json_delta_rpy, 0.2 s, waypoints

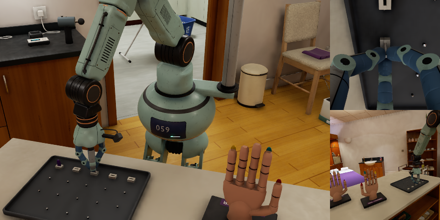R 443 -144 39, 1 0 -100, 86 -50 0, 1, tips 0 -7 147, 9 5 146, -7 4 147. Base. Camera 1192 267 684, -85 -21 -48, -25 97 1

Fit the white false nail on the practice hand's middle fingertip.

{"arm": {"position": {"x": 0.3, "y": 1.1, "z": 15.1}, "grip": 0.00, "thumb": {"thumb_x": 0.0, "thumb_y": 3.0, "thumb_z": -1.6}, "index": {"index_x": -3.6, "index_y": -2.8, "index_z": -2.0}, "middle": {"middle_x": 4.3, "middle_y": -2.9, "middle_z": -2.7}}, "base": {"forward": 0.0, "left": -0.2, "turn_left": 0.0}}
